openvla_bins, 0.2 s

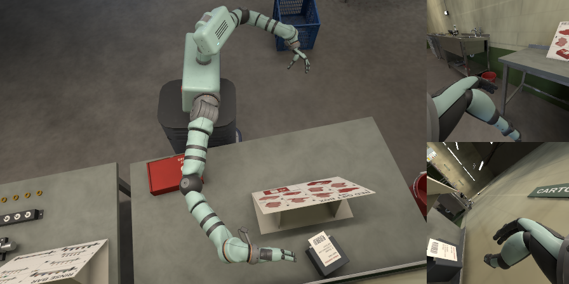R 253 396 940, 72 38 58, 68 -21 -70, 31, tips 13 17 104, 18 61 105, 4 61 105. L 475 -410 1536, -19 91 37, -94 -28 21, 81, tips 13 10 103, 18 -89 104, 3 -90 105. Base. Camera 2096, -9 -43 -90

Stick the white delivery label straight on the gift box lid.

130 135 143 128 128 128 98 128 128 128 128 128 128 128 128 128 130 135 142 128 128 128 255 128 128 128 128 128 128 128 128 128 128 128 128
